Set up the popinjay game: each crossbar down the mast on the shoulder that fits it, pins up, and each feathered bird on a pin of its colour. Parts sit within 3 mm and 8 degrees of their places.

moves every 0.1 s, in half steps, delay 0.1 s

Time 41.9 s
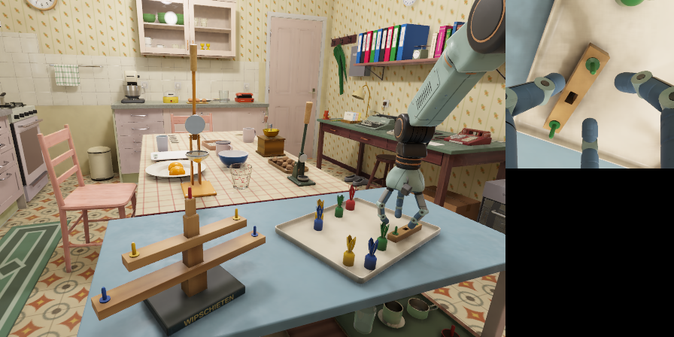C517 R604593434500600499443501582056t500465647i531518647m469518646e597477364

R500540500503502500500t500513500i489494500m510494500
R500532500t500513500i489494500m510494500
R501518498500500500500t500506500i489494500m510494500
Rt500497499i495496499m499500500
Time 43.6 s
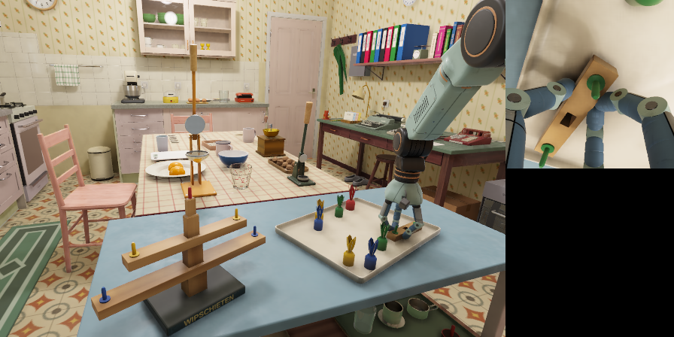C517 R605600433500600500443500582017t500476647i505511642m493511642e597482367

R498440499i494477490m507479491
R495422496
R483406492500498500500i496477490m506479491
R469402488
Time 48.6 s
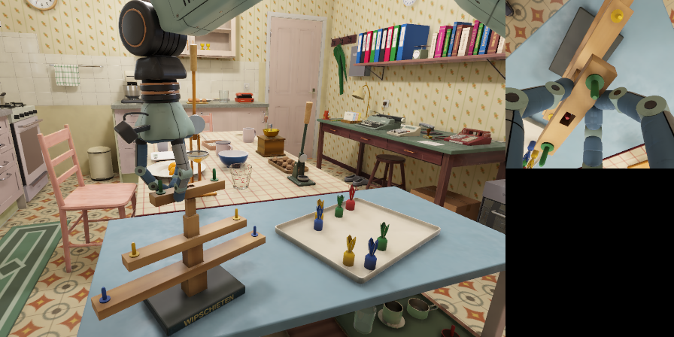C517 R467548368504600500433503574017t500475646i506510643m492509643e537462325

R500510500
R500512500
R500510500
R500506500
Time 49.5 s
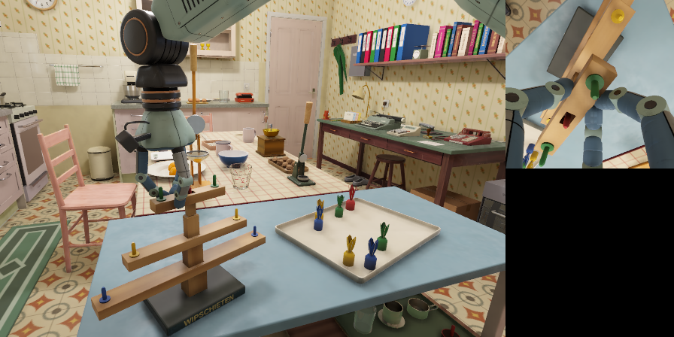C517 R467551368503600501433502574017t500475646i506510643m492509643e537462325

R502522501
R499522502
R500520500
R500516500499502502500t500526487i498484495m503485495
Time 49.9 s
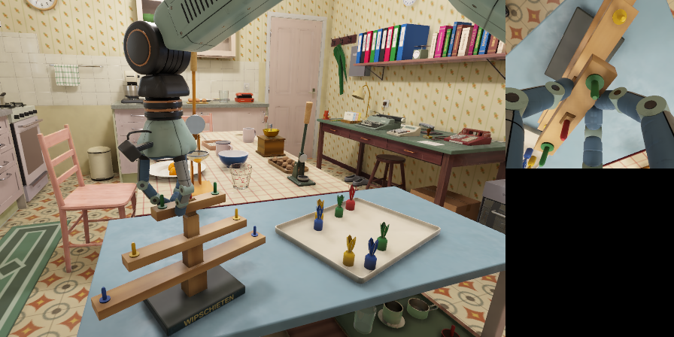C517 R468555368503600500433502574017t500475646i506510643m492509643e536463326

Rt500509497i499496499m501496499
R500500500500500500500t500499500i501500500m499500500
Rt500497500i503501500m497501500
R500496500t500496499i505502500m495502500
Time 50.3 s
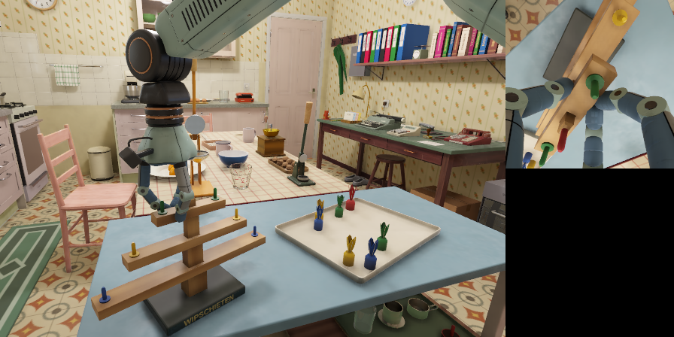C517 R467557368502600499434502575019t500473647i506511643m492510643e536464326

Rt500490499i520508502m482507502
Rt500490500i520506503m481506503
Rt500497500i515504503m486504503
Rt500503501i507501502
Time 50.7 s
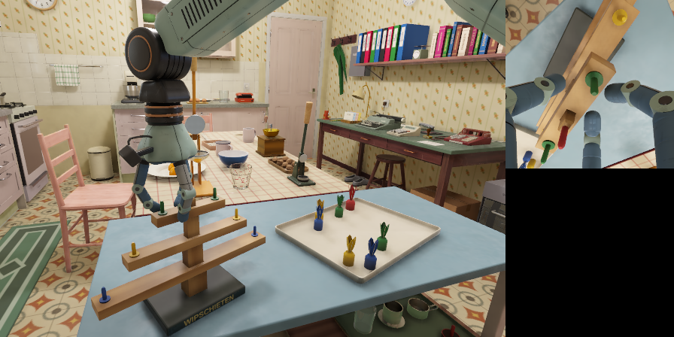C517 R468556368502600500434502575045t500463646i521516645m478515645e536463326

Rt500504500i503500501
hold
R500498500t500505500i498498500m503498500
R499484502t500507498i492495497m508495497
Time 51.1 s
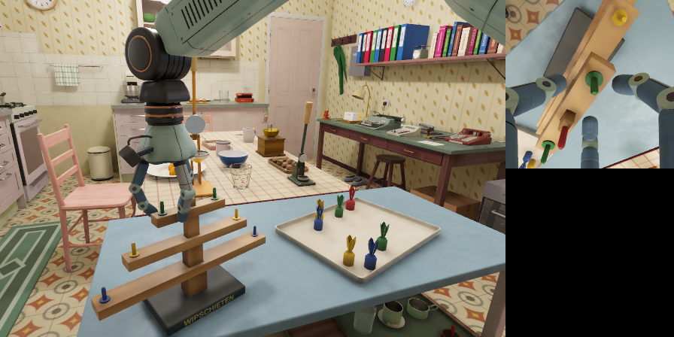C517 R467556368502600500434502575050t500467647i528517646m472517646e536463326

R495466503t500503500i498498500m502498500
R493448505502502504500t500508498i490494497m510494497
R497436510507506508500t500499501i501500501m499500501
R517432526513512513500i503502501m497502501
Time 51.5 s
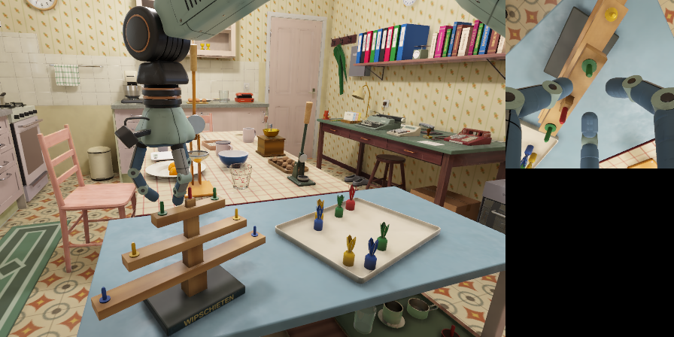C517 R466548369500600501434500576033t500474645i521512645m479512645e537462326

R541440545516516518500
R559466554516518518500i503502501m497502501
R565494557518518516500
R566512555519518518500
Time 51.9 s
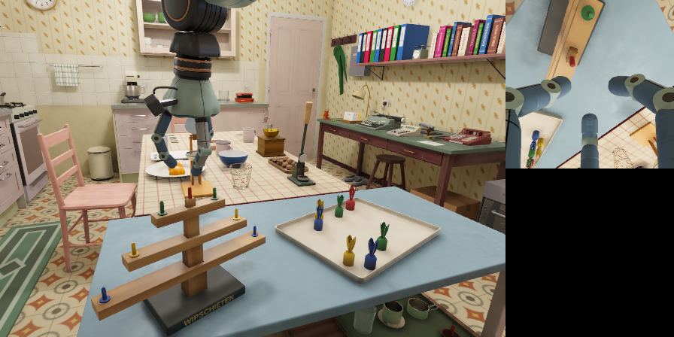C517 R476538379489598513445483582043t500471647i525515646m475515646e549451323

R566520552519518518500
R569526552520520516500
R570532553520522513500
R573536556518524512500
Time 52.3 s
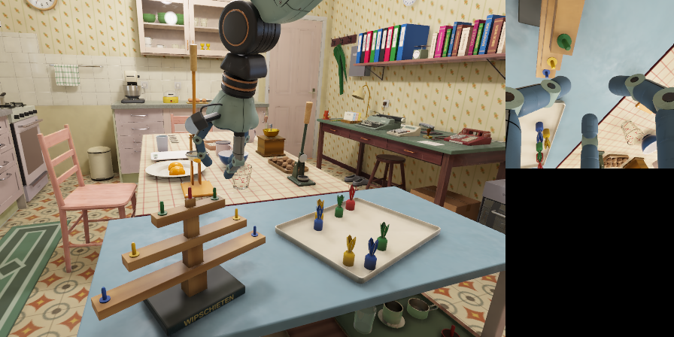C517 R490542391479593530461464585043t500471647i525515646m475515646e560444322

R575538557517526511500
R576540558515526510500
R575540557512526507500
R575540560508528503500
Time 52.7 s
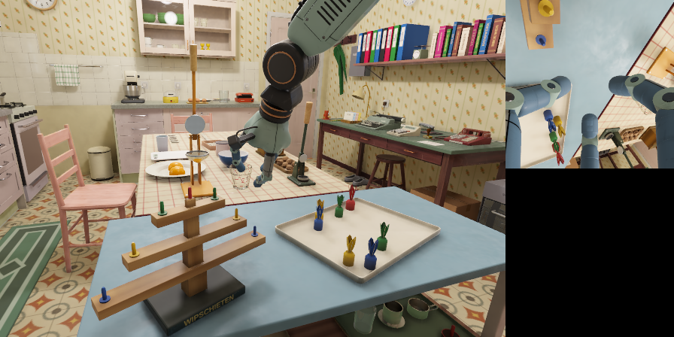C517 R506551404479587544480452586043t500471647i525515646m475515646e565443324

R575538560503528500500
R577538561500526497500
R576538562495526496500
R574540561494526495500
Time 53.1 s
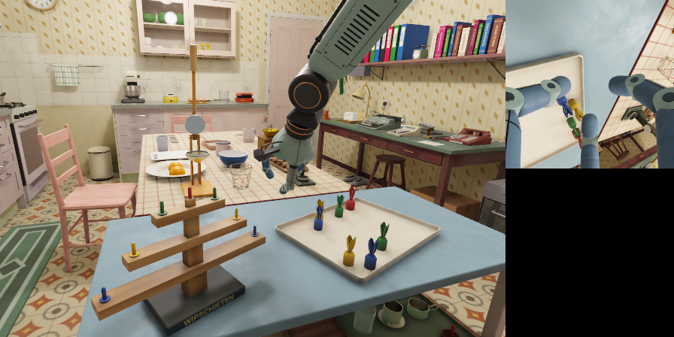C517 R523559417488587548498451587043t500471647i525515646m475515646e567447331

R574540558492524494500
R574542558491524493500
R571544559491522493500
R565548554489520494500
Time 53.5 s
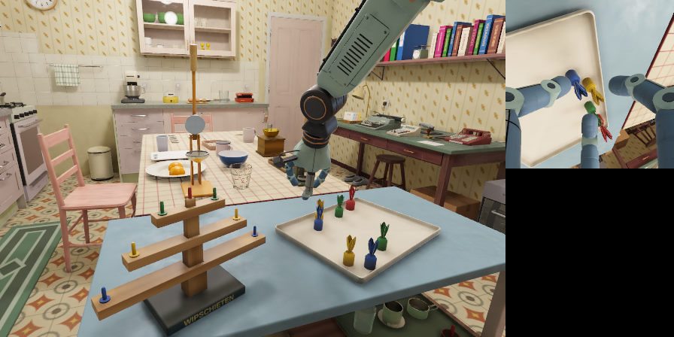C517 R539569430501590543512457590043t500471647i525515646m475515646e568455342

R557548548491516495500
R539544534494512495500
R524536519497508498500
R509520507
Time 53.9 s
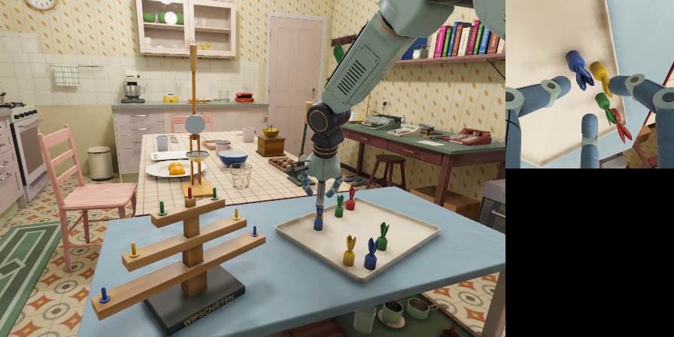C517 R550579439508593536521463590043t500471647i525515646m475515646e569465352

hold
hold
hold
hold
R500516500
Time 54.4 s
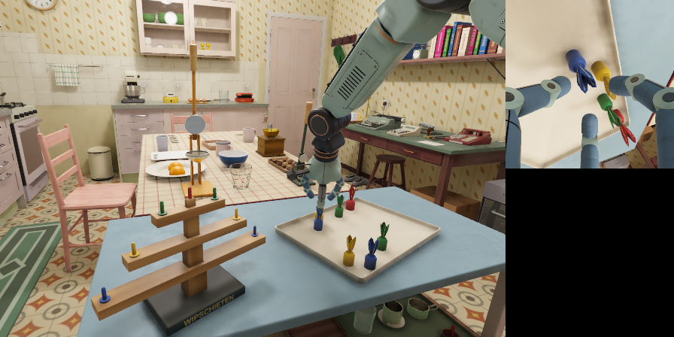C517 R551580439508593537521462590043t500471647i525515646m475515646e569467353

R500532503498500499500
R501544506
R501550506
R502552504
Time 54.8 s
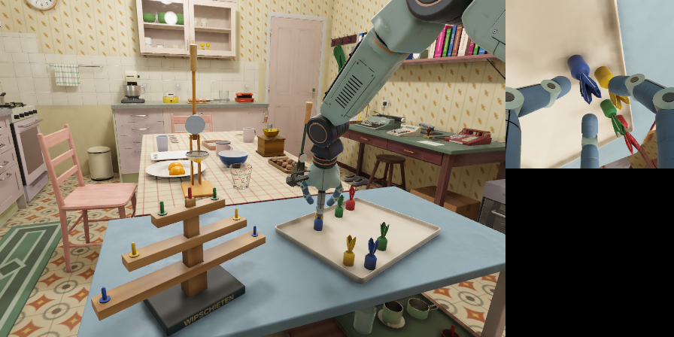C517 R551586440509593536521463591043t500471647i525515646m475515646e568471356

R502548504t500505500i496498500m504498500
R502540504
R500530503t500505500i496498500m504498500
R500518503t500505500i496497500m504497500
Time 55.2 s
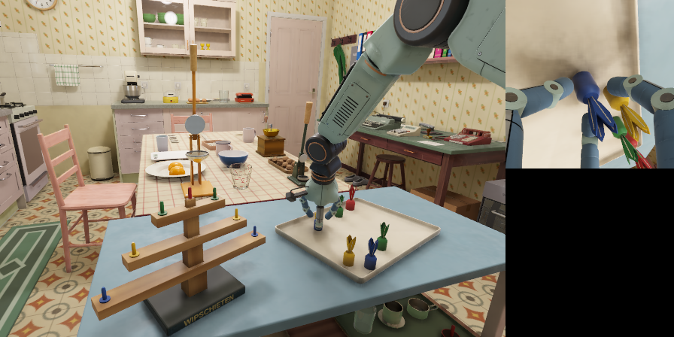C517 R551596441509593536521463591037t500474647i523514646m477513647e567477360

R500508500t500505500i496497500m504497500
R500504500t500505500i496497500m504497500
Rt500505500i496498500m504498500
Rt500505500i496498500m504498500
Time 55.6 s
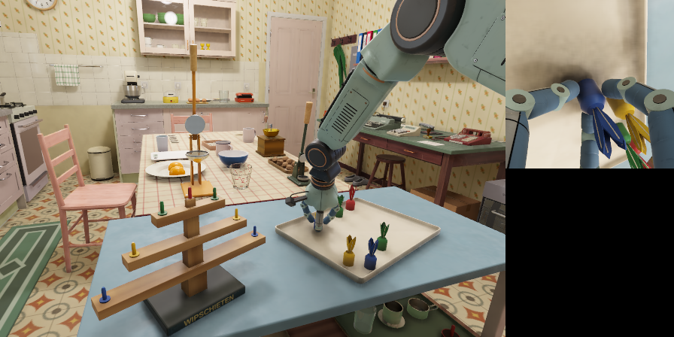C517 R551599441509593536521463590026t500480647i519511647m481510647e567479361

Rt500503499i496498498m504498498
Rt500507496i489493494m511493494
Rt500513493i482490490m518490490
R500498500t500514492i482490489m519490489
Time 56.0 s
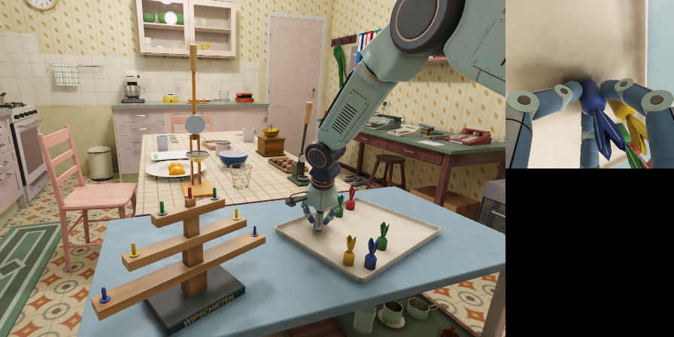C517 R551599441509593536521463590021t500483647i517510646m483509646e567479361

R500482500t500513493m518491490
R498464496500498500500
R486450479501492498500i483491491
R470444458503486500500
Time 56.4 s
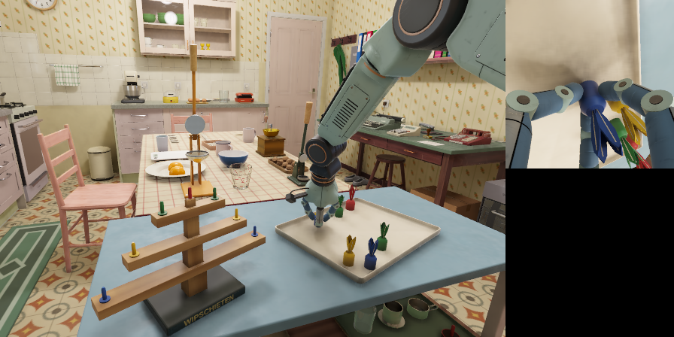C517 R551595441509593536520463591019t500484646i516509645m483508646e567477359

R454452436502480501500
R448462421500478500500
R446472414500476500500
R444476410502472501500
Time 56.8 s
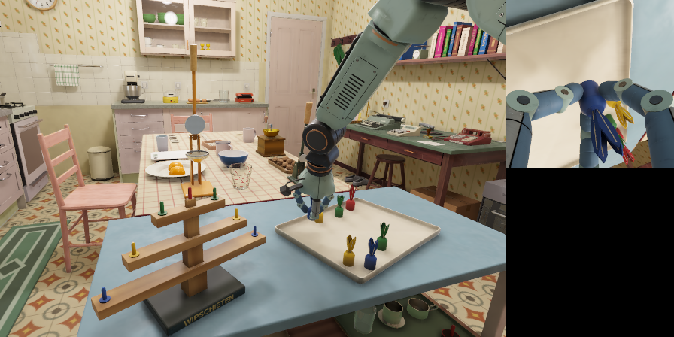C517 R542585428504592539508461592019t500484646i516509646m483508646e565464350

R444478410502470501500m519492490
R444480410500470500500
R444482410500470500500
R444482410500468500500
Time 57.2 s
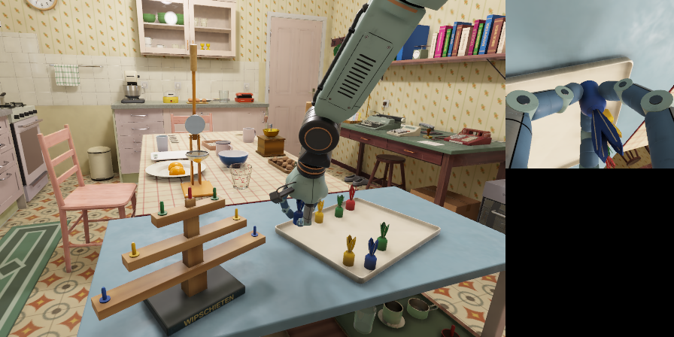C517 R530580409495592540488460591019t500484646i516509646m484508646e563454339

R444480412500466500500
R442480413497464500500
R440480414497466500500
R437478415497466500500
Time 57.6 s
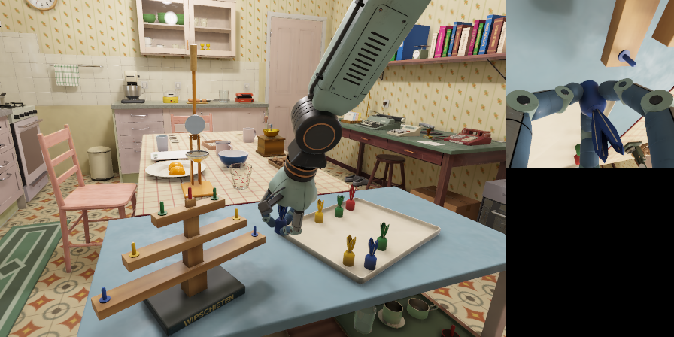C517 R517575389485592537466460585019t500484646i516509646m484509646e562447329

R436476416497464498500
R434474422497464498500
R432474425494466498500
R431470430494466498500
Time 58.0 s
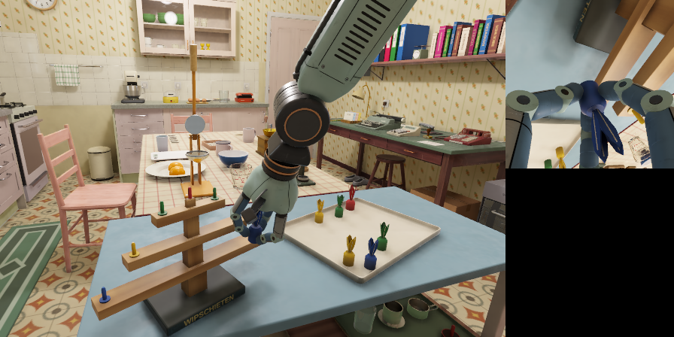C517 R503569371477592531444461573019t500484646i516509646m484509646e561443320

R425468430495466496500
R421466435495466496500
R418464440494466495500m519493490
R415464446494468495500
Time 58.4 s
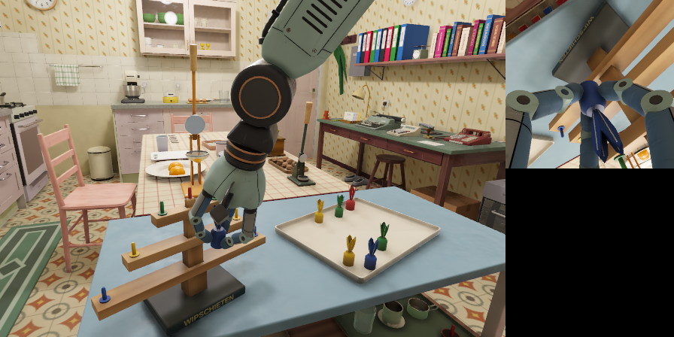C517 R487562356473594522426465558019t500484646i516509646m484509646e558442315

R412470450495470496500
R405482455495470496500
R401506467497472495500
R404528483497474495500
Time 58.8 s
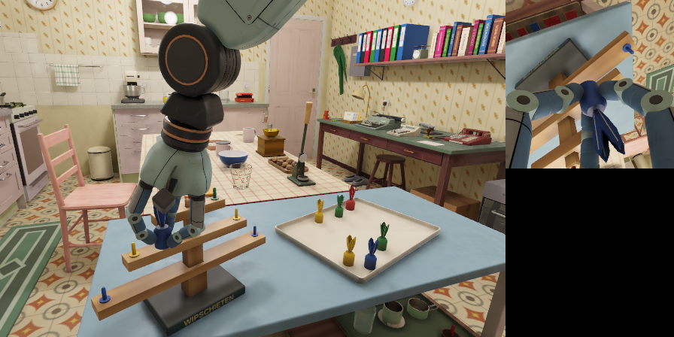C517 R468556345473596512413470540019t500484645i516509646m484509646e550445312

R414548498498478496500
R430560511500480497500
R452556516500486497500
R472542516500494500500
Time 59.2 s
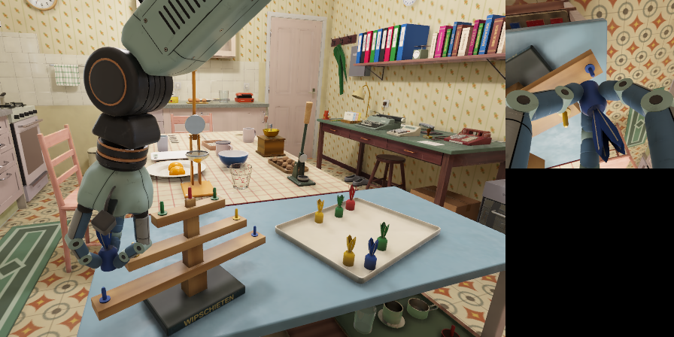C517 R449565343476597506406475525019t500484645i516509646m484509646e534458315

R487524510
hold
hold
hold
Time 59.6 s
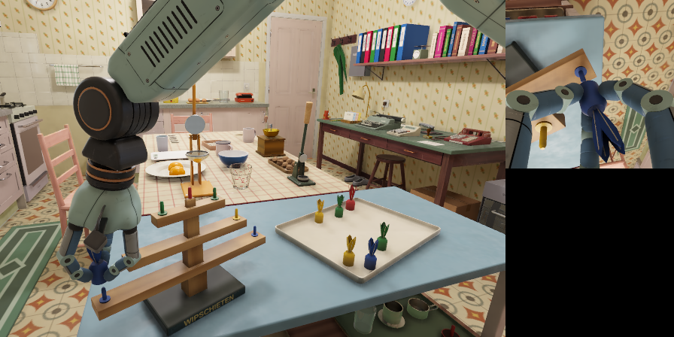C517 R445571345476597505406475523019t500484645i516509646m484509646e530464317

R504504501499496504500t500512494i482491490
R507510501499494507500
R506516499499496504500
R503520500499498502500
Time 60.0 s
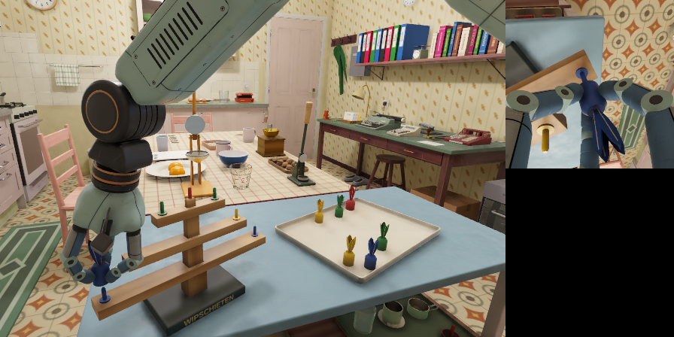C517 R446572345473596505406473520019t500484645i516509646m484509646e531463318

R500522500
R499522502
R499522502
R498520503
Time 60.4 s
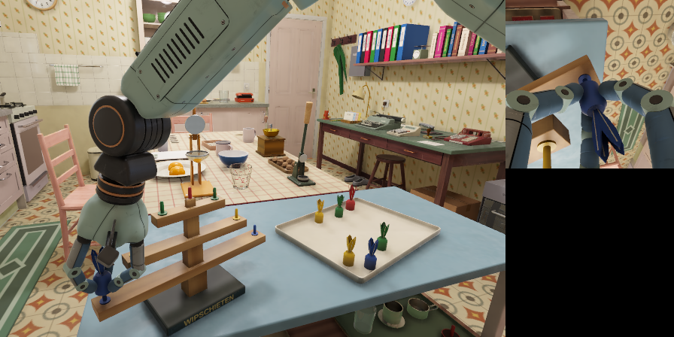C517 R446577345472596504406472520019t500484645i516509646m484509646e529465319

R500512503
hold
R502502501
hold
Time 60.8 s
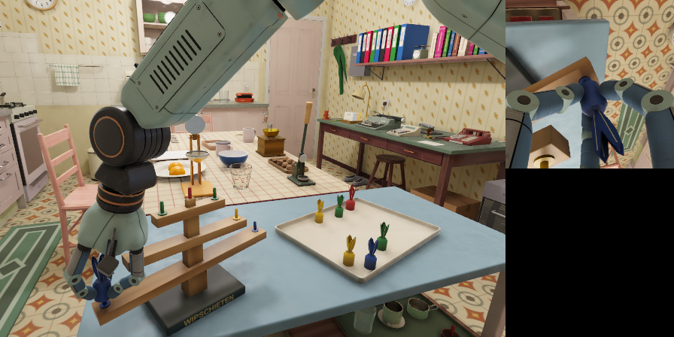C517 R446579345472596504406472520019t500485645i517509646m484510646e528467319

Rt500508496i485494493m515493493
Rt500503499i495498498m505498498
R502500501t500499500i501500500m499501500
R502498501t500497500i502501500m497502500
